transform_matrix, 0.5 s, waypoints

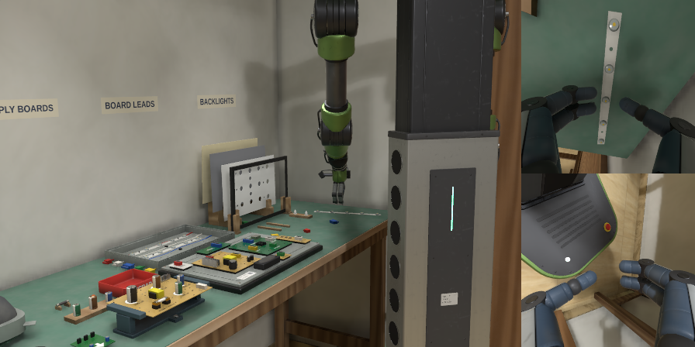R 127 -147 555, 13 66 -74, 39 65 65, 28, tips 0 -23 129, 12 22 131, -12 22 131. L 640 29 824, 4 -2 -100, 88 -46 5, 28, tips 0 23 130, 12 -22 131, -12 -22 131. Base. Camera -1396 683 1267, 98 -16 -15, -16 -99 -2
right matrix: -0.912 0.389 0.133 0.127 0.375 0.653 0.658 -0.147 0.170 0.650 -0.741 0.555; gripper: 0.028; thumb: 0.000 -0.023 0.129; index: 0.012 0.022 0.131; middle: -0.012 0.022 0.131
left matrix: 0.465 0.884 0.043 0.640 0.885 -0.464 -0.017 0.029 0.005 0.046 -0.999 0.824; gripper: 0.028; thumb: 0.000 0.023 0.130; index: 0.012 -0.022 0.131; middle: -0.012 -0.022 0.131
base: 0.000 0.000 0.000

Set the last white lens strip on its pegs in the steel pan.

right matrix: -0.912 0.389 0.133 0.127 0.375 0.653 0.658 -0.146 0.169 0.649 -0.741 0.555
left matrix: 0.480 0.876 0.050 0.641 0.877 -0.479 -0.030 0.030 -0.002 0.058 -0.998 0.779
